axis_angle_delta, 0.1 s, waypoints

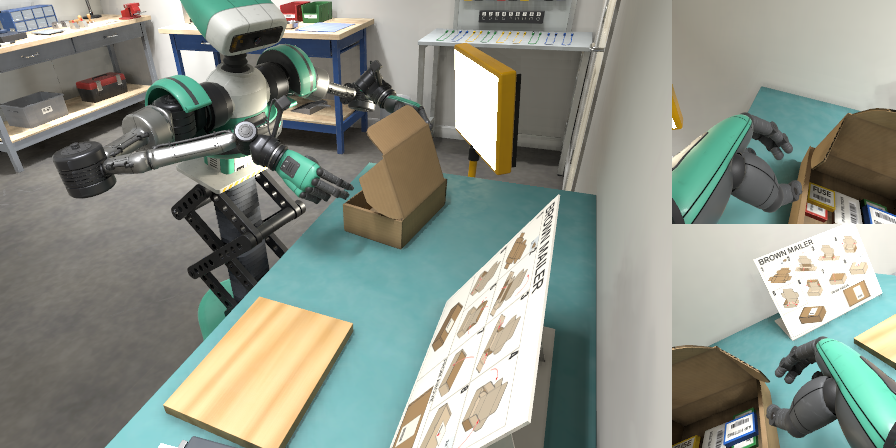R 541 -174 157, 43 68 -60, 85 -52 2, 34, tips 15 22 124, 24 71 126, 6 71 125, -10 40 66, -21 39 59. L 534 160 149, 46 -61 -65, -82 -58 -3, 34, tips 15 -22 125, 24 -71 125, 6 -71 125, -10 -40 66, -21 -39 59. Base. Camera 1082 -893 616, -52 67 -53, 81 59 -5

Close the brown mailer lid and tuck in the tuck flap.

right position: 1.3 0.5 -0.3; rotation: 0.63 -0.34 -0.70 3.1; gripper: 3.4; thumb: 0.0 0.0 0.0; index: 0.0 0.0 0.0; middle: 0.0 0.0 0.0; ring: 0.0 0.0 0.0; little: 0.0 0.0 0.0
left position: -0.2 -3.0 -0.3; rotation: -0.27 -0.12 0.96 18.1; thumb: 0.0 0.0 -0.1; index: 0.1 0.0 0.1; middle: 0.0 0.1 0.0; ring: -0.1 0.0 0.0; little: 0.0 0.0 0.0
base: 0.0 0.0 0.0
